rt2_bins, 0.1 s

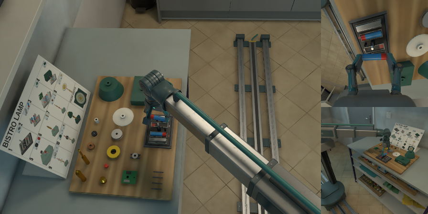R 575 573 107, -1 0 -100, 17 98 0, 64. Base. Camera -57 397 1218, 52 13 -85, 12 -99 -8

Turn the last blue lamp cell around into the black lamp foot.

0 128 128 128 128 128 128 111 128 128 128
